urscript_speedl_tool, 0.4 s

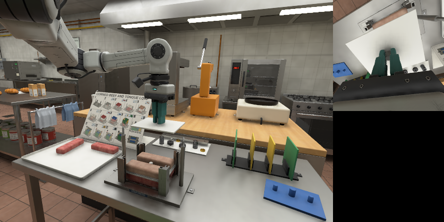R -22 162 577, 1 100 0, -81 0 59, 13. Base. Camera 400, 1 22 98, 100 -3 0

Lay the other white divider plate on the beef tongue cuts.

speedl(in_tool([0.033, 0.047, 0.193, -0.01, 0.00, -0.03]), a=5)
rq_move(254)
set_base([0.000, 0.000, 0.000])
